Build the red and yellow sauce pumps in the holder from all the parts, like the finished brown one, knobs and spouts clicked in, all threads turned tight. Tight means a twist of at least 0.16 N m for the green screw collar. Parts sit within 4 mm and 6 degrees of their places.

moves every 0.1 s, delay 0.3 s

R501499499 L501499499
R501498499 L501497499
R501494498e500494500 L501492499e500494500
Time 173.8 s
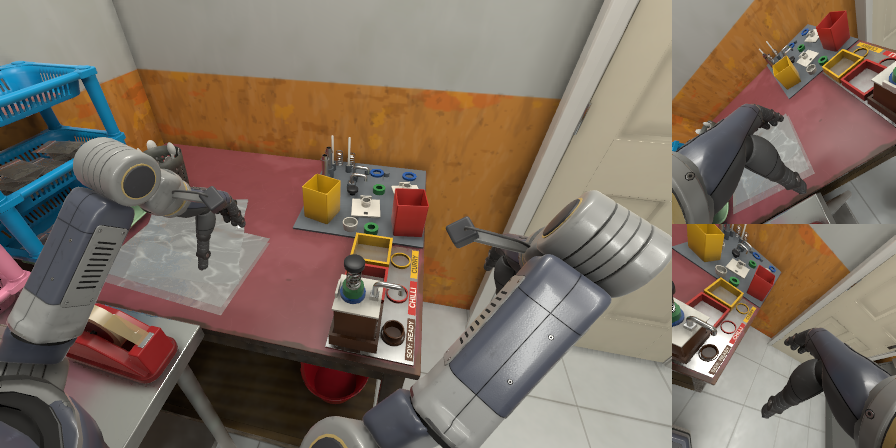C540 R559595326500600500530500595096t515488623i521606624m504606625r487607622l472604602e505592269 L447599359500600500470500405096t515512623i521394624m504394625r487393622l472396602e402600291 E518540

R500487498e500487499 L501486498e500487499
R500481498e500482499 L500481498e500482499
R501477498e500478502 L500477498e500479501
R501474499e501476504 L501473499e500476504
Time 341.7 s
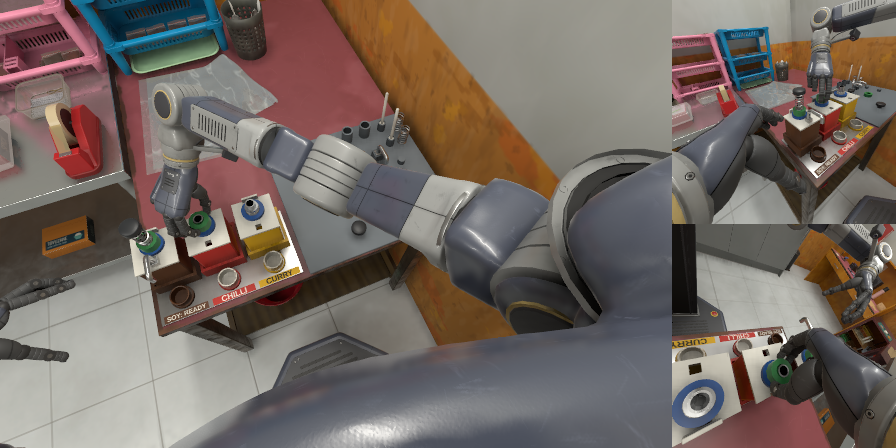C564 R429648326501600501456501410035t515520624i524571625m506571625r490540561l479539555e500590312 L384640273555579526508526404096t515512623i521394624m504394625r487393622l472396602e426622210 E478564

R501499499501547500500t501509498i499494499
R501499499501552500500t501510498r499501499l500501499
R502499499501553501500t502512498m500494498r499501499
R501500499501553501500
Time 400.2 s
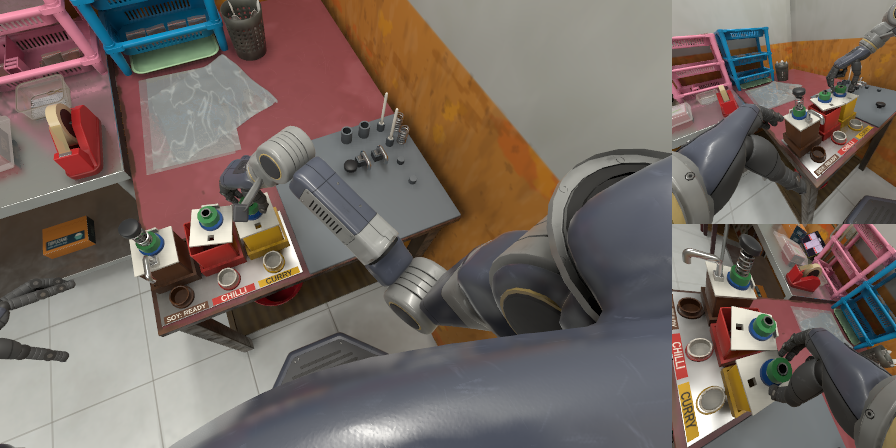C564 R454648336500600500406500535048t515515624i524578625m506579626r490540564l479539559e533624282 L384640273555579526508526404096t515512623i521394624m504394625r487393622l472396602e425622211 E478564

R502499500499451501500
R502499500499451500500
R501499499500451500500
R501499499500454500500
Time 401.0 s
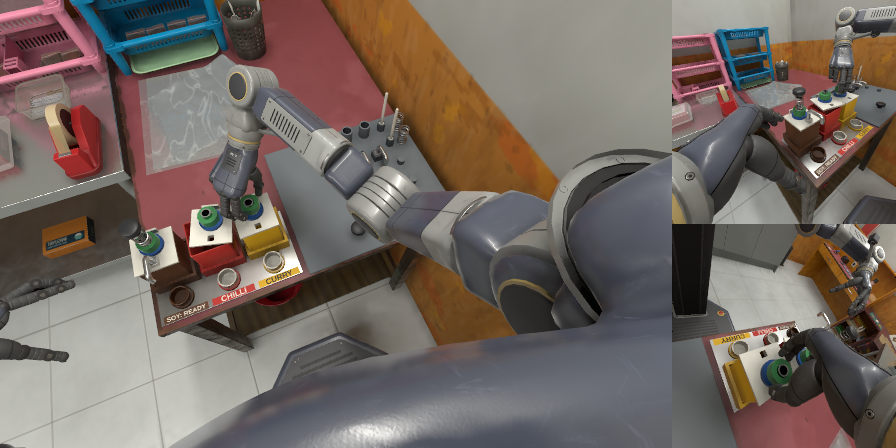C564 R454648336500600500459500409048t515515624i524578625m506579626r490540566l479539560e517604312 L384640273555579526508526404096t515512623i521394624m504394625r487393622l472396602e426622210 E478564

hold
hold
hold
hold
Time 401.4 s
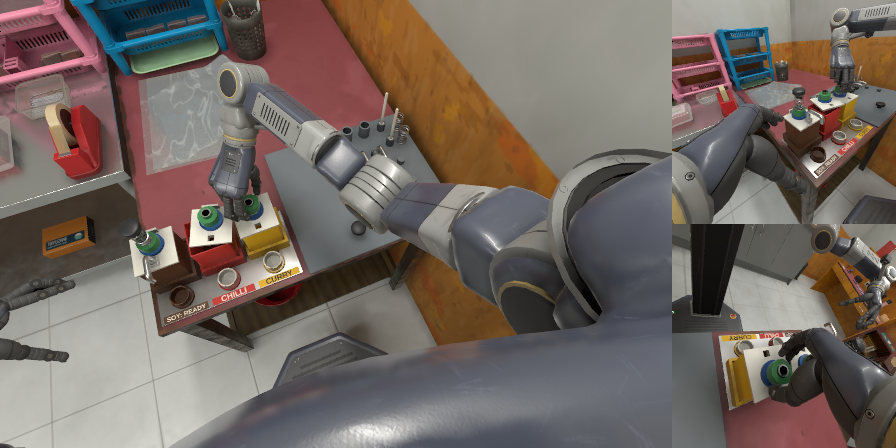C564 R454648336499600500466500406048t515515624i524578625m506579626r490540566l479539560e516602313 L384640273555579526508526404096t515512623i521394624m504394625r487393622l472396602e426622210 E478564

R500500499
hold
hold
R502499500
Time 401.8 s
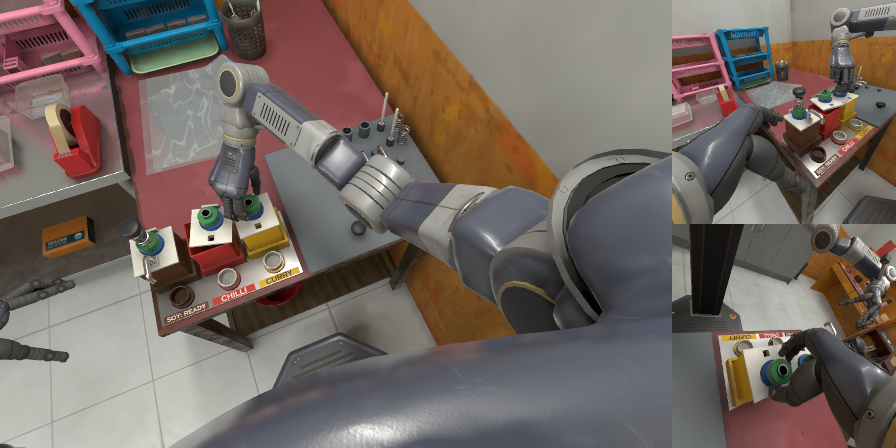C564 R454648336499600500466500406048t515515624i524578625m506579626r490540566l479539560e516602313 L384640273555579526508526404096t515512623i521394624m504394625r487393622l472396602e426622210 E478564

hold
R501499499500489500500t500505500i500495500m500494499
R501500499500468500500
R501499499500466500500t500505500i500495500
R501498500500483500500t500504500i500495500m500495500
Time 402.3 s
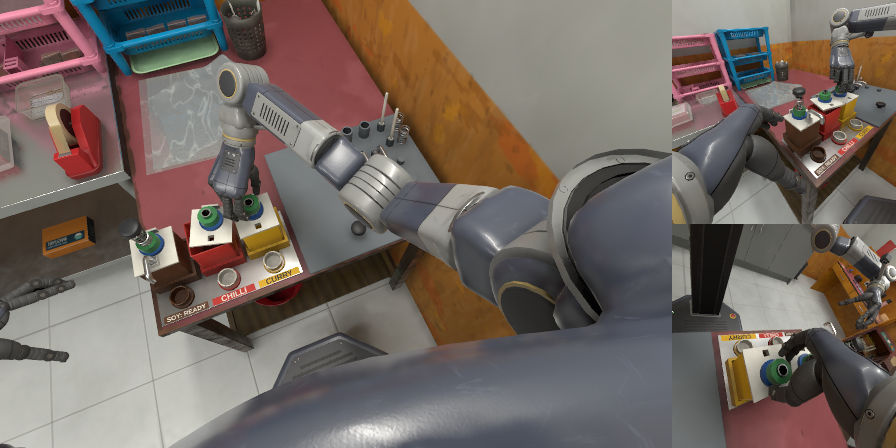C564 R454648336499600500468500405048t515515624i524578625m506579626r490540566l479539560e516602313 L384640273555579526508526404096t515512623i521394624m504394625r487393622l472396602e426622210 E478564

R502499499t500499500i500495500
Ri500499500m500499500
Rt500505499i500499499r500500499
Rt500511498i500498499m500499499r500500497l500501498
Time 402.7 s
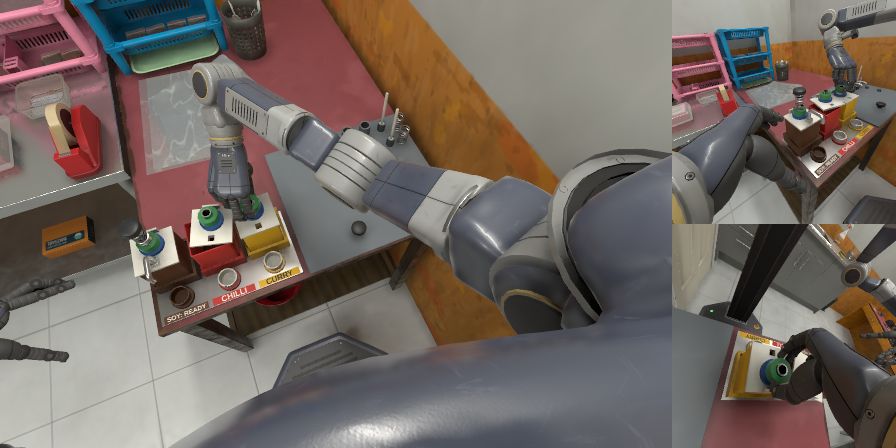C564 R454648336500600499504499400038t515519625i524572625m506572625r490540566l479539560e508592316 L384640273555579526508526404096t515512623i521394624m504394625r487393622l472396602e426622210 E478564

R501500499500512500500t501513498i499495499m500495499l501500497
R500500499501534500500i499494499r500500497l501501497
R501499499500549500500i499493499m500493498r500500497l501501498
R502499499500554500500i499493499l501500498
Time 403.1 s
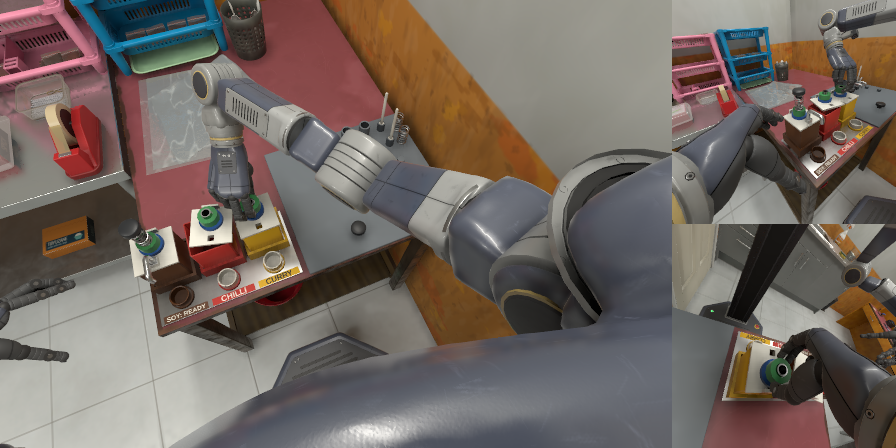C564 R454648336500600500496500400036t515521624i524572625m506572625r490540564l479540558e509594316 L384640273555579526508526404096t515512623i521394624m504394625r487393622l472396602e426622210 E478564

R502500499500554500500r500500497l500500498
R501500499500554500500m500495499r500500497l500500498
R501500499500554500500
R501500499500554500500t502511498r500501497l500501498
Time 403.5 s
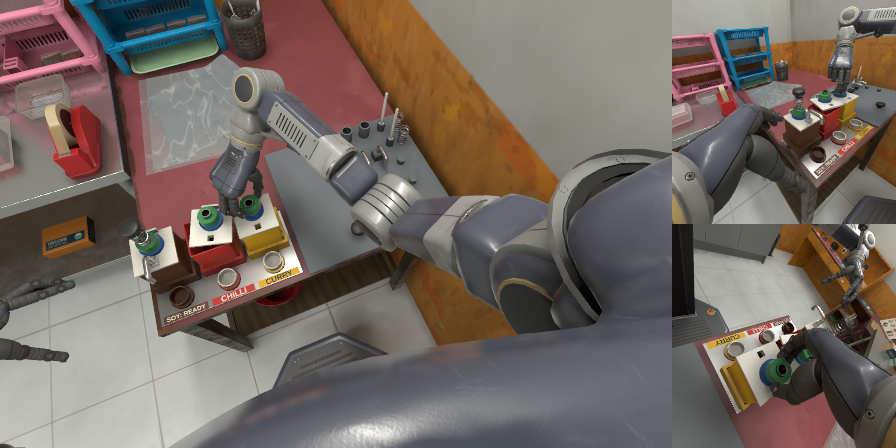C564 R453648336500600500434500425035t515520624i524571625m506571625r490540561l479540555e520608308 L384640273555579526508526404096t515512623i521394624m504394625r487393622l472396602e425622210 E478564

R501500499499553500500
R501500499500552500500
R501500499500552499500r499501499l500501498
R500500499500551499500e496505475
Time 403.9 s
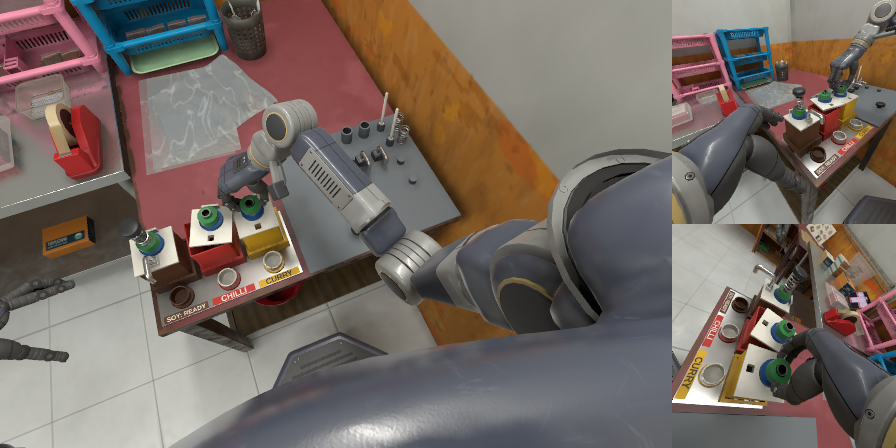C564 R454648336500600500400500499035t514520624i524570625m507571625r491541558l479541553e531621291 L384640273555579526508526404096t515512623i521394624m504394625r487393622l472396602e425622210 E478564

R500500499501551499500e486502477
R500501498500551499500t503512498r500501499
R500501499500552499500
R500501499500553498500
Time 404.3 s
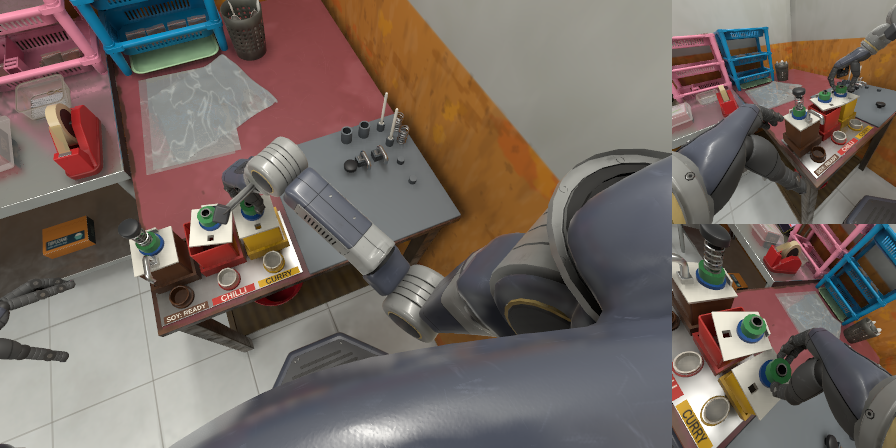C564 R454648336500600499429500571035t514520624i524570625m507570625r490542557l478542551e533625278 L384640273555579526508526404096t515512623i521394624m504394625r487393622l472396602e425622210 E478564

R500500499500554498500
R500500499500554499500
R499500498500547499500
R500500498500526498500
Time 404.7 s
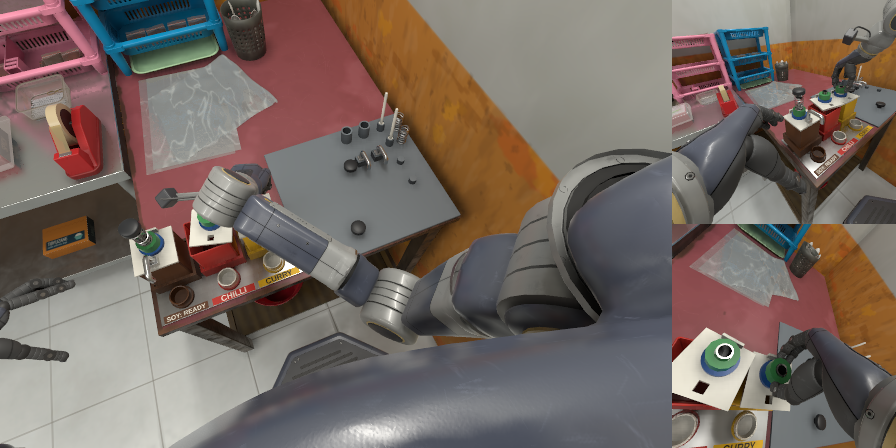C564 R454648336499600499502501600035t515520624i524570625m507570625r490542556l478542551e523623276 L384640274555579526508526404096t515512623i521394624m504394625r487393622l472396602e425622211 E478564

R500500498499508498500
hold
hold
R500500499500501500500t502508499i499496499m500497499
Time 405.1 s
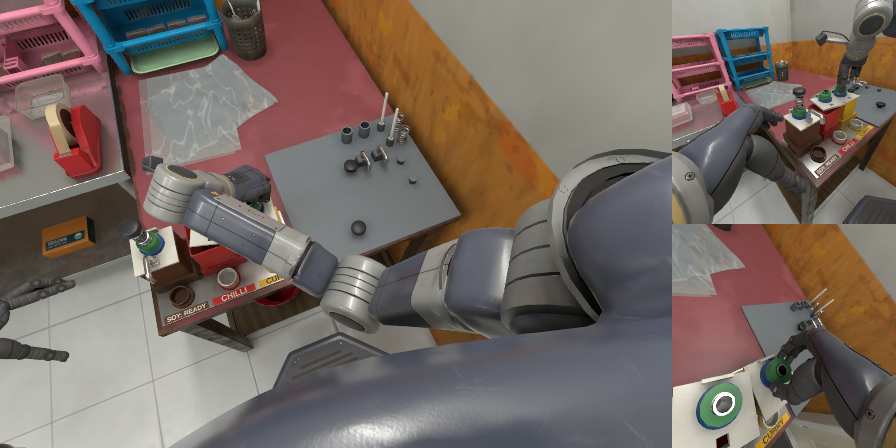C564 R454648336500600501554500584035t515520624i524570625m506570625r490542556l478542551e509616279 L384640273555579526508526404096t515512623i521394624m504394625r487393622l472396602e426622211 E478564

R500500499500500500500t500502500i500499500m500499500
R500500499500482500500t500499500i500501500m500501500
R501500499500461501500t500497500i500502500m500502500
R502500499500452501500t500496500i500503500m500504500
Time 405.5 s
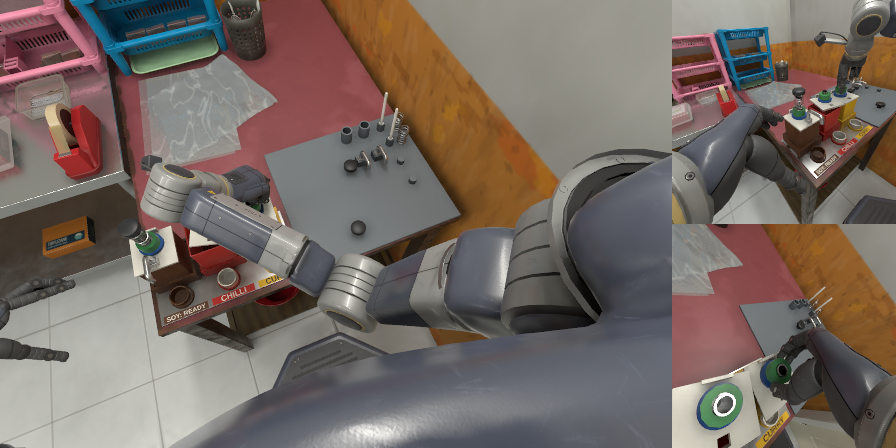C564 R454648336500600500555500583035t514520624i524571625m506571625r490542556l478542551e508616279 L384640273555579526508526404096t515512623i521394624m504394625r487393622l472396602e425622211 E478564

R502499499500451500500t500495500i500505500m500506500r500500501l500500501
R501499499500451500500t500498500i500505500m500506500r500500503l500498504
R501500500500451501500m500503500r500499503l500499503
R501499500500452501500r500498507l501498505
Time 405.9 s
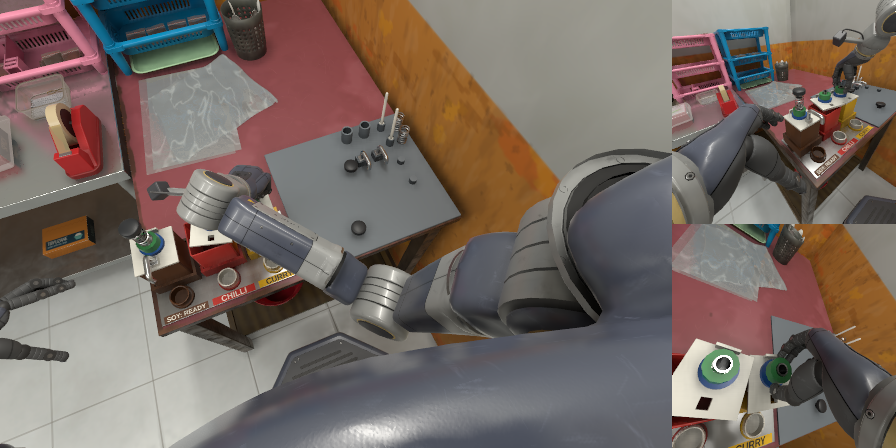C564 R454648336500600499491501600043t514516624i524574625m506575625r490542556l478542551e523623277 L384640273555579526508526404096t515512623i521394624m504394625r487393622l472396602e425622211 E478564

R502499500500452501500l500500503
R502499500500451501500r500500504l500500503
R501499500500451501500t501500500r500500502l500500502e492496514
R501499501500451501500r500500502
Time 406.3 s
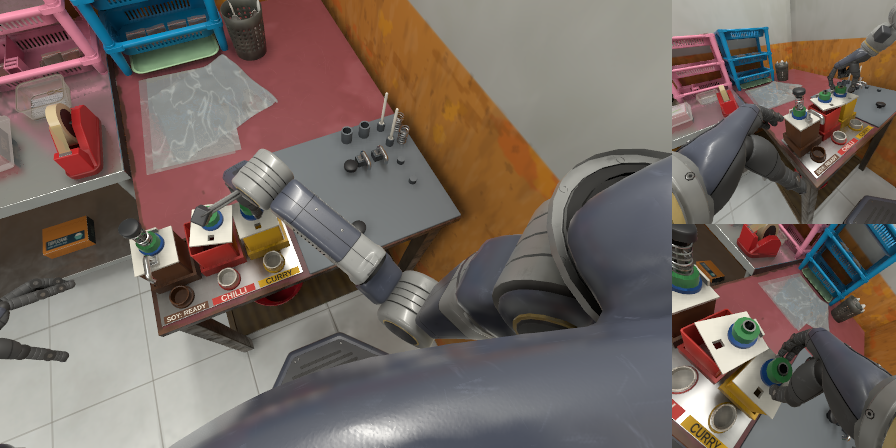C564 R453648336501600499432501573047t514515624i524578625m506578625r490541562l478540555e531625276 L384640273555579526508526404096t515512623i521394624m504394625r487393622l472396602e425622211 E478564

R501500500500451501500
R501499500500451501500l500500501
R502499500500451501500
R502499500500451500500
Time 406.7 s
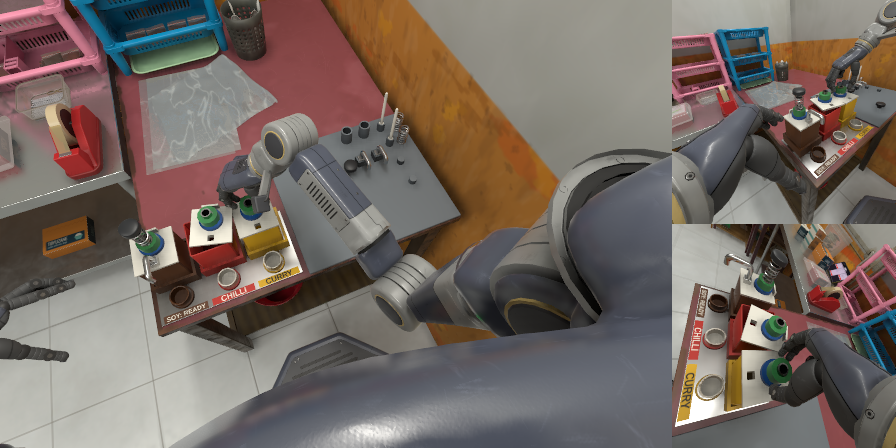C564 R453648336501600500400500507047t515515624i524578625m506578625r490540565l478540558e528623282 L384640273555579526508526404096t515512623i521394624m504394625r487393622l472396602e425622211 E478564

R502499500500451500500
R502499500499451500500l501499501
R501499500500455500500
R501498499500472501500
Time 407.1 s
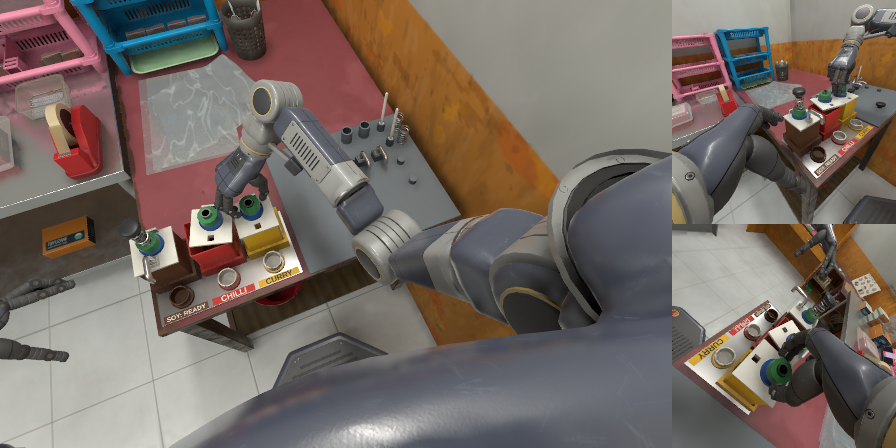C564 R453648336500600501429500429047t515515624i524578625m506578625r490540566l478540559e519612301 L384640273555579526508526404096t515512623i521394624m504394625r487393622l472396602e426622210 E478564

R502499499
hold
hold
hold
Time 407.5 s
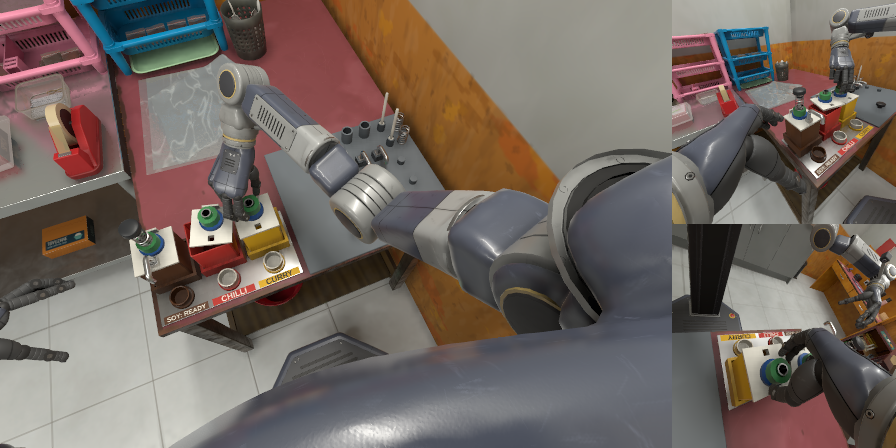C564 R454648336500600500466500406047t515515624i524578625m506578625r490540566l479539560e513603309 L384640273555579526508526404096t515512623i521394624m504394625r487393622l472396602e426622210 E478564

hold
R500500499500479500500t500505500i500495500m500495500
R501500499501461500500
R501498500500472500500i500495500m500495500
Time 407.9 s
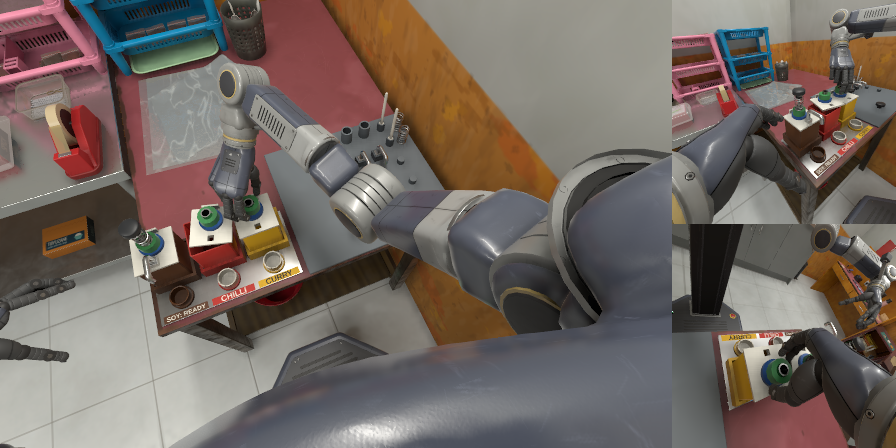C564 R454648336499600500466500406047t515515624i524578625m506578625r490540566l479539560e513603309 L384640273555579526508526404096t515512623i521394624m504394625r487393622l472396602e426622210 E478564

Rt500504500i500495500m500495500
R502499499500499500500t500504500i500495500m500495500
R503499499t500499500i499500500m500497500
Rt500504499i499499499m500498499
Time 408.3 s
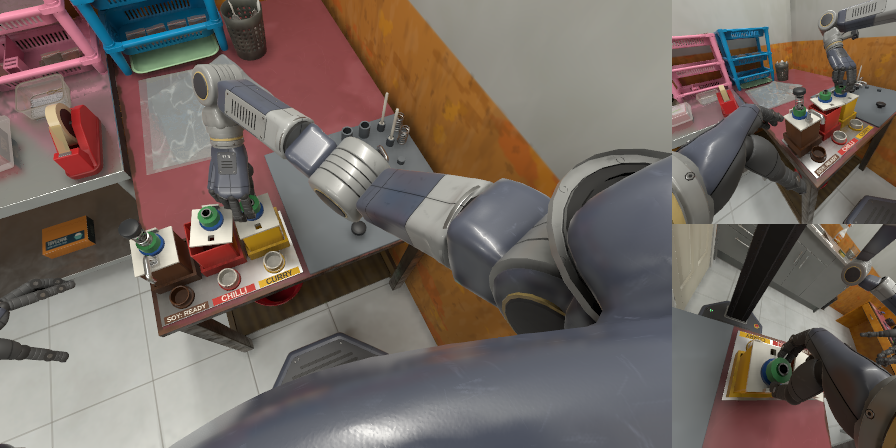C564 R454648336500600499503499400038t515519624i524573625m506573626r490540566l479539560e506593313 L384640273555579526508526404096t515512623i521394624m504394625r487393622l472396602e426622210 E478564

R501499499500504500500t500509498i499497499m500497498r500500498l500500498
R500500499500523500500t501513498i500495499m500496498r500500497l501500497
R501500499500543500500m500495498
R502499499500552500500i500494499r500500497l501501497
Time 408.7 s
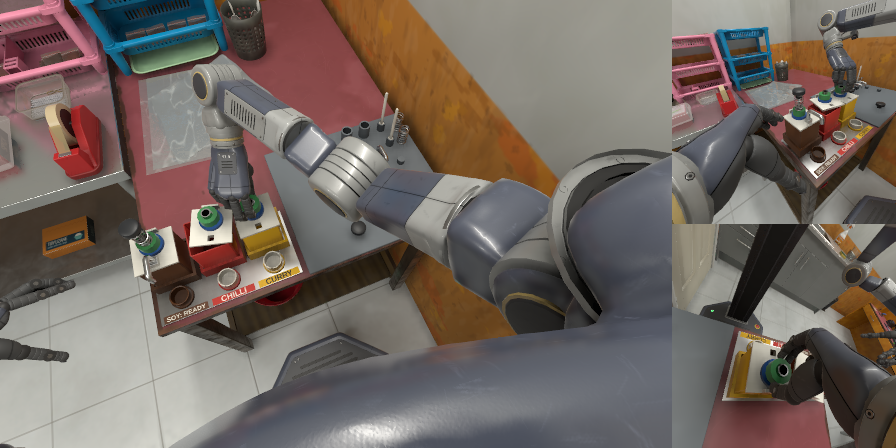C564 R454648336500600500503500400037t515519624i523572625m506571626r490540566l479539560e505593314 L384640273555579526508526404096t515512623i521394624m504394625r487393622l472396602e426622210 E478564

R502499499500554500500m499494498r500500497
R502499499500554500500i499495499l500500498
R501499499500554500500r500500497l500500498
R500500499500554500500
